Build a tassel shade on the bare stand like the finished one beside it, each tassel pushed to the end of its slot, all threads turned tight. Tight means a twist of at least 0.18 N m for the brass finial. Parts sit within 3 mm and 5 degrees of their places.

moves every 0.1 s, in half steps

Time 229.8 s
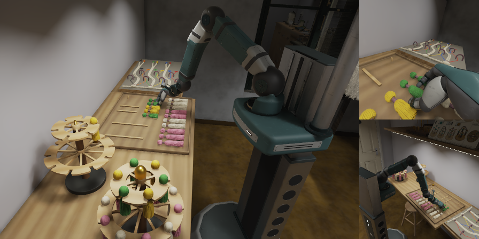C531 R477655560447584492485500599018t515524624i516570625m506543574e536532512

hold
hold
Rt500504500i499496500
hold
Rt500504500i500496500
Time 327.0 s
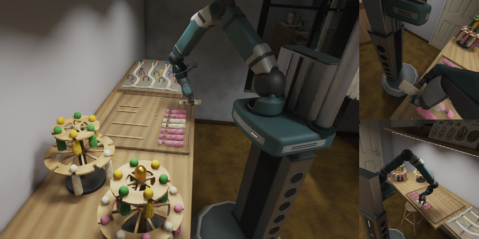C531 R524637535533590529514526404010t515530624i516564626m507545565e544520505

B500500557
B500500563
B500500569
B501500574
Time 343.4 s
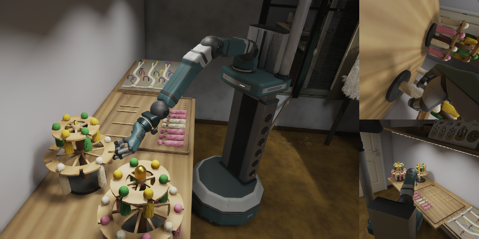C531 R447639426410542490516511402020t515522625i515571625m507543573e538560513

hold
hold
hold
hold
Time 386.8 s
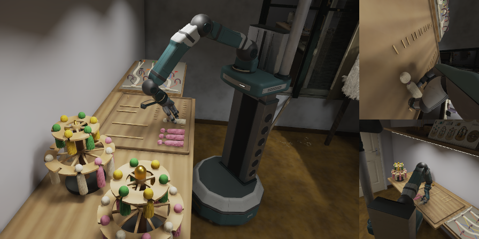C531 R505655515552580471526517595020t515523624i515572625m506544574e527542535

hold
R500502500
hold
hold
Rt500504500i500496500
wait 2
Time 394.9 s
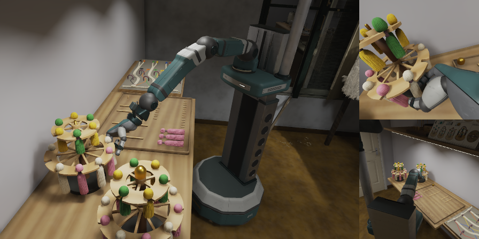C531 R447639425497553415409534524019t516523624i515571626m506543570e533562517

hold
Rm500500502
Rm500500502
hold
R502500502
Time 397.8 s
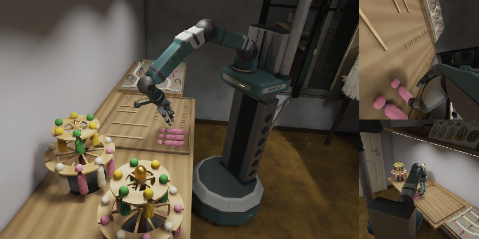C531 R499644494545586475522516596019t516523624i515572626m506543574e532546525

R506512498500498498500
R510524494
R516534492500496500500
R518538490
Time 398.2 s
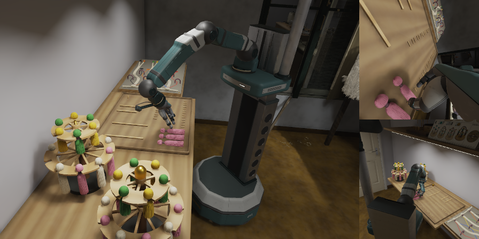C531 R501648493546586476520516597019t516523624i515572626m506543574e532548524

R518536492500496500500
R512530494
R508522496500498500500
R506514498
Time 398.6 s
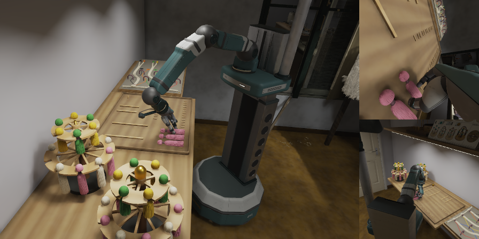C531 R504655491547586478518515597019t516523624i515572626m506543574e533551521

hold
hold
hold
Rt499504500i500495500
hold
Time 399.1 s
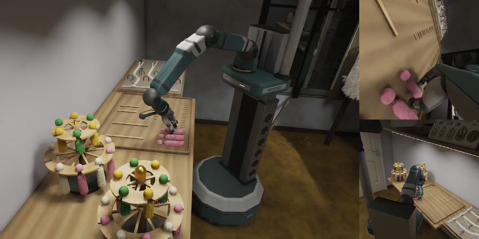C531 R504655491546586478518515597019t515523624i515571625m506543574e533551521

Rt500504500i500494500
Rt500503501i500494500
Rt500503501i500494500
Rt500504500i501494500
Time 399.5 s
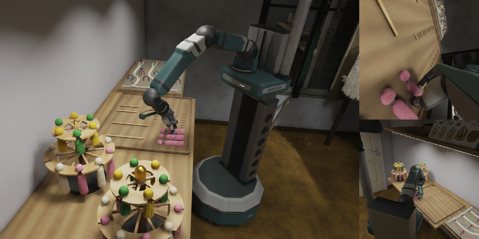C531 R504655491546586478518515597011t515527625i515565626m506543574e533552521

Rt500502499i500497499
Rt501507498i501493498m500500499
Rt501508498i501492497m500500497
Rt501506498i501494498
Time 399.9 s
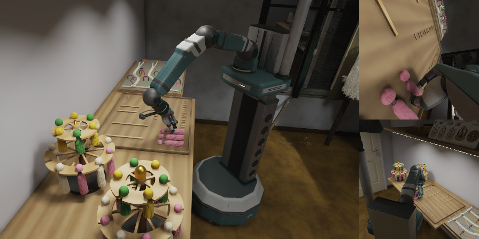C531 R504655491546586478518515597010t515528624i515563626m506543573e533552521

Rm500500497
Rm500500497
Rt500506499m500500497
R500498500t500507499i501493498m500500497
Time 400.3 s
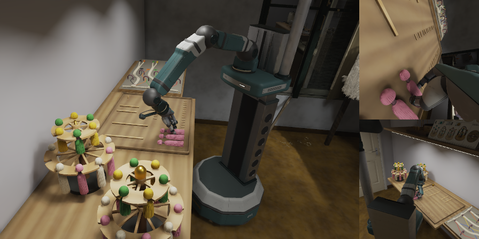C531 R504655491546586478518516597010t515528624i515563625m506543569e533551521

R500488500t500510498i501491497m500500497
R498474498498498502500t501510498m500500497
R488456490490496506500i501490498m500500497
R474442480480490512500m500500497
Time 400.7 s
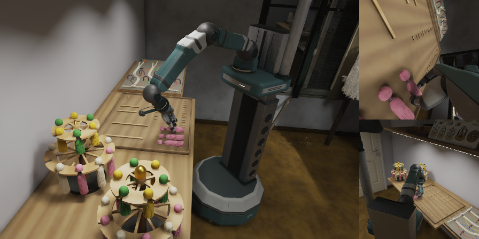C531 R503650490545586476517519597009t515529624i515563625m506544566e534547522

R452442464468484520500i502490497m500501498
R436454452460478528500
R426474446456474532500t501510497i502489496m500501499
R422488444456470536500t501513496i502487496
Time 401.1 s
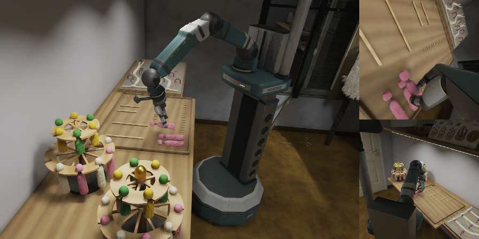C531 R491641481535584459497544590010t515529624i516563625m507545564e536538526

R420496444460470538500t501515495i502485495
R420500446462472542500t502517495i503483494
R418498448464472544500t502519494i503480493
R420492448466470546500t502521493i503478492
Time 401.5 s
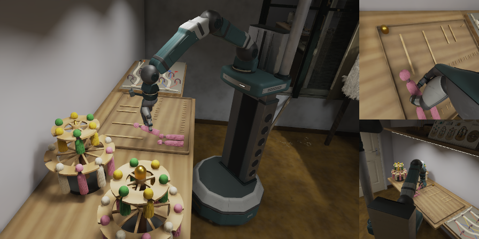C531 R474640469522579443464561571009t515530624i516563625m507545563e536536527

R422488450470470548500
R422486454472472550500
R424482458474474552500i504479492
R428482462476474554500
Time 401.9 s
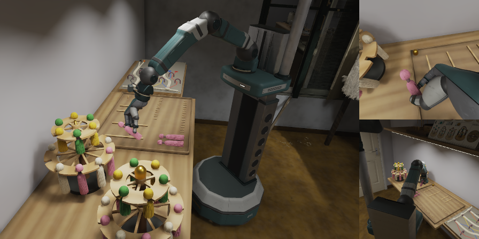C531 R457636458510572432431555548009t515530624i515562625m507545563e535538528

R432486468478476556500
R434494470482478558500
R438512472484480558500
R442530470486482558500
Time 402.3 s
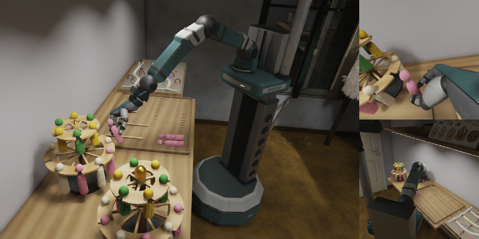C531 R443635451495564423408527529009t515530624i517562625m507545563e531544527

R456530464490486542500
R470518460494492524500
R484506474
hold
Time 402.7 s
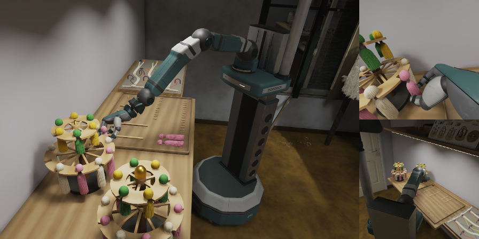C531 R436638444488559420403509521009t515530624i517562625m507545563e529556524

Rt503514496i501485495m500500499
Rt502508498i500490497
R500500500
R500502502502502494500
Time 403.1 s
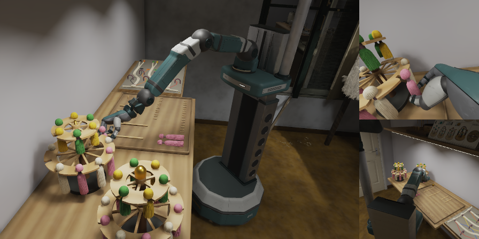C531 R436638444488558420403509522010t516529624i515563625m507545562e529556524

R498502504504502488500i501491497
hold
R500500502502502496500
hold
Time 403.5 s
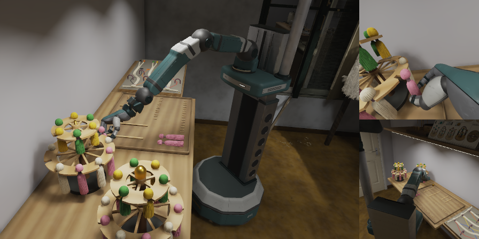C531 R436639444490561421404514523010t516529624i515563625m507545562e528556524

R500498500500500500500
hold
R498500494500498504500
R496500488502496508500
R494500482502494508500
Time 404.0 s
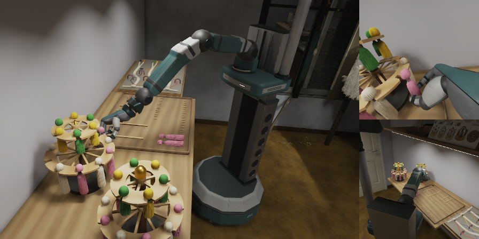C531 R436639443489561421403511522010t516529624i515563625m507545562e528557524

R492500478
R492502478500498502500
R492500478
R492500478500498500500
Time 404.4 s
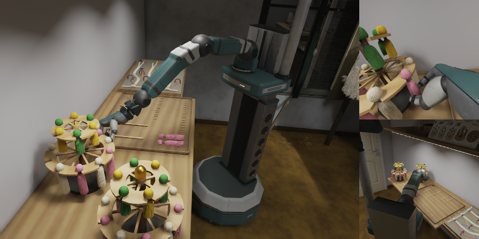C531 R434639439490561421402509519010t516529624i515563625m507545562e528562523

R496498478
R508502482496500496500
R520500486494502494500
R528500486494502492500
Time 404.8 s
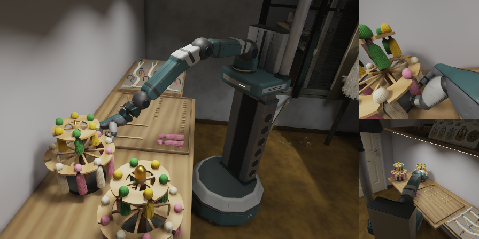C531 R435639435491559420403512519010t516529624i515563625m507545562e529564521

R528500486494502492500
R526502484494502492500t499509498i501490497
R524502482492504492500
R524502480492504492500
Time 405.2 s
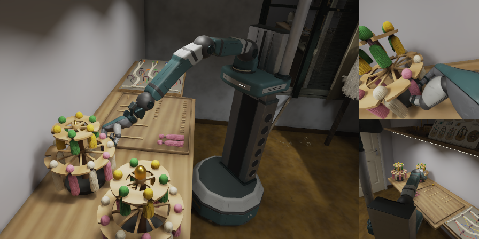C531 R441639431493556417404518520010t516529624i515563625m507545562e531562520

R522502478490504492500
R520502476490504494500
R520502476490502494500
R520502474488502496500
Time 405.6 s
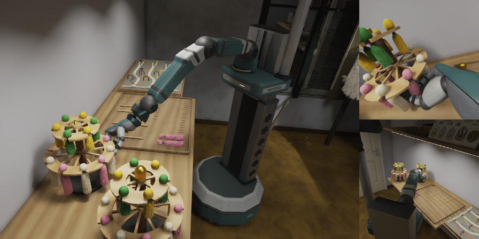C531 R445639427494550414405525521010t515529624i515563625m507545562e533562518

R518502474488502498500
R512504480490502498500
R508502484492502498500
hold
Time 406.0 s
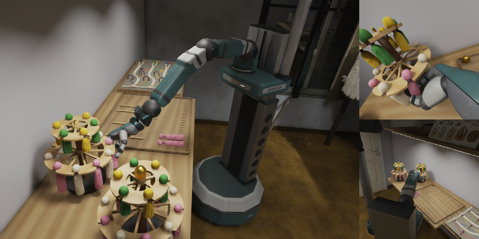C531 R448639422493544410406528521010t515529624i515563625m507545562e534564516

hold
hold
hold
R498500500506500496500
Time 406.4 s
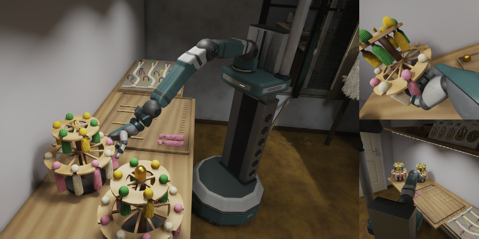C531 R448639422493543410406528521010t515529624i515563625m507545562e534564516

R496500500512498490500
R496500502510498492500
hold
hold
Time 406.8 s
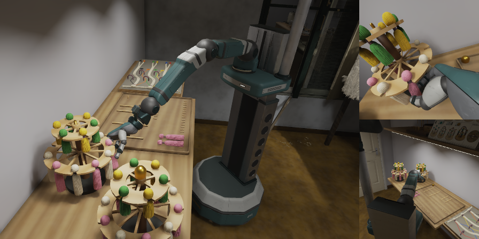C531 R448640422495549413407531522010t514529624i515563625m507545562e534564516

R500500500500500500500
Rt502509498
Rt501504499i501496499
Rt500499500i500501500
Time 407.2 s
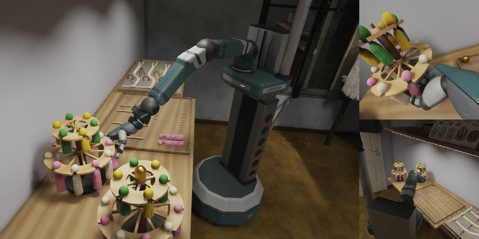C531 R448640422495549413407531522010t515528624i515563625m507545562e534564516

Rt500498500i500503500
Rt500496500i500504500
Rt500494500i500507500m500499503
Rt501496500m500499506
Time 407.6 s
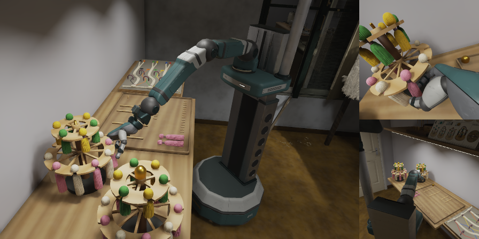C531 R448640422495549413407531522016t514524624i515567625m507544563e534564516

Rm500501507
Rm500500506
Rm500500506
hold
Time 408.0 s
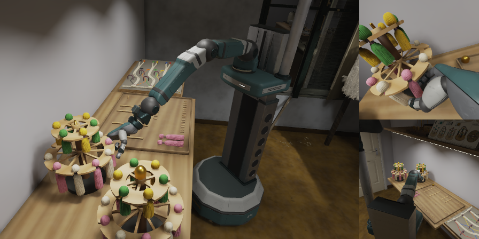C531 R448640422495549413407531522020t515522624i515571625m507544571e534564516

hold
R500500512m500500502
R502498526502504498500
R508496548504508490500
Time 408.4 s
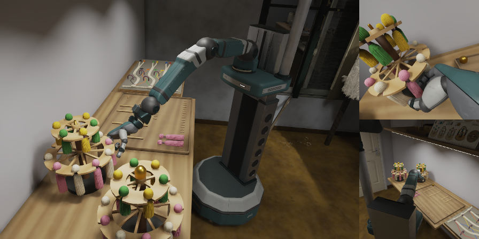C531 R448640424495549413408531523020t515522624i515571625m507544574e534562517

R516496564508512478500
R528496564514516464500
R538500552520518452500
R548508546526520446500
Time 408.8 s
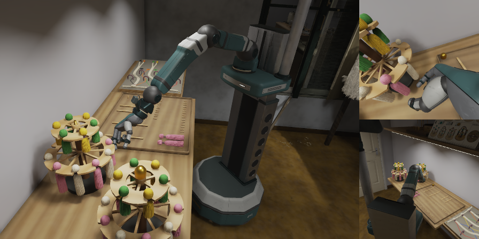C531 R453639437498557418420548535020t515522624i515571625m507544574e534549520

R552516548528522446500
R556516554528524448500
R560514558530526448500
R564508560534526450500
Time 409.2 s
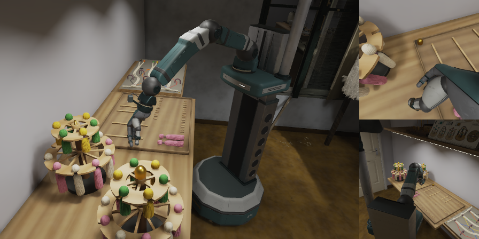C531 R465643448508571430449564558020t515522624i515571625m507544574e536545521

R566502562536526452500
R568492564538528454500
R570484566540528456500
R572474566542526458500
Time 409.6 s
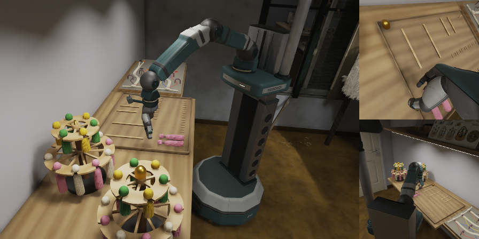C531 R479642462521582446483557580020t515522624i515571625m507544574e536544521

R570464566544526460500
R568454564546526462500
R564448562546524464500
R552452550540518472500
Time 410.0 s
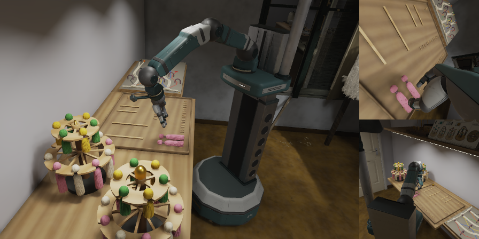C531 R493634476535588468511530595020t515522624i515571625m507544574e537544521

R538462536530512480500
R520478518518506488500
hold
R500498500502500498500
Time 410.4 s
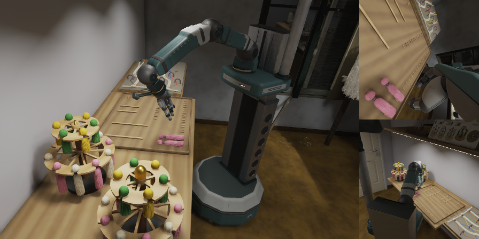C531 R498629481541588478519516597020t515522624i515571625m507544574e536544521

hold
R500502502
R500512502e500510500
R500526500e500526500
